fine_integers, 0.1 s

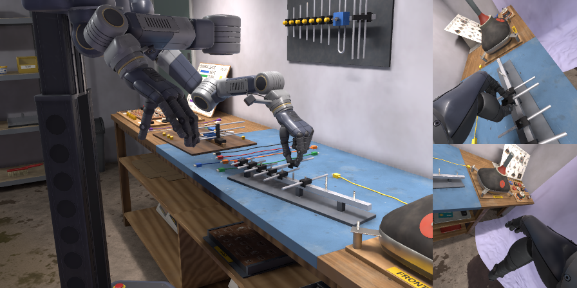R 292 -461 263, 0 0 -100, 94 -34 0, 96, tips 15 -12 123, 21 106 124, 4 106 125, -13 107 122, -28 104 102. L 566 -106 107, -1 -3 -100, -67 74 -2, 6, tips 15 -32 124, 16 -60 126, 7 -45 63, -10 -42 56, -22 -42 51. Base. Camera 464 -1270 452, -9 97 -24, 100 9 -4
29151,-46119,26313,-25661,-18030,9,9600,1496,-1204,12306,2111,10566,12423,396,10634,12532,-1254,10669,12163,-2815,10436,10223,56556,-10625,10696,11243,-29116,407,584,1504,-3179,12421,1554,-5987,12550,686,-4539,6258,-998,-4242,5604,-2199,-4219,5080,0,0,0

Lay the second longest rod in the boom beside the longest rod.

29135,-46071,26340,-25670,-18036,14,9600,1492,-1200,12307,2113,10562,12425,393,10631,12533,-1256,10666,12164,-2816,10434,10224,56669,-10724,9617,11125,-29196,568,0,1619,-4226,12132,1693,-4964,12210,680,-4454,6303,-1046,-4190,5669,-2164,-4220,5066,-3,4,1
